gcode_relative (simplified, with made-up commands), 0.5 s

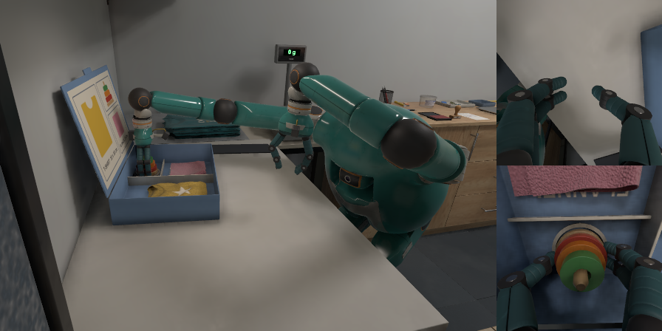R 672 -455 785, 1 0 -100, 43 90 1, 62, tips 0 -39 145, 12 40 147, -12 40 146. L 425 -24 900, 8 -2 -100, 65 -76 7, 35, tips 0 27 145, 12 -26 146, -12 -26 146. Base. Camera 995 537 1243, -56 -73 -40, -80 59 4

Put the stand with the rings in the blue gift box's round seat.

T1 G91 G1 X0.0 Y0.0 Z0.0 A0.0 B0.0 C0.0 S65.8
T1 M100 (thumb) 0.0 -19.3 3.1
T1 M100 (index) 0.0 15.1 1.3
T1 M100 (middle) 0.0 14.9 2.1
T2 G91 G1 X0.0 Y0.0 Z0.0 A0.0 B0.0 C0.0 S35.5
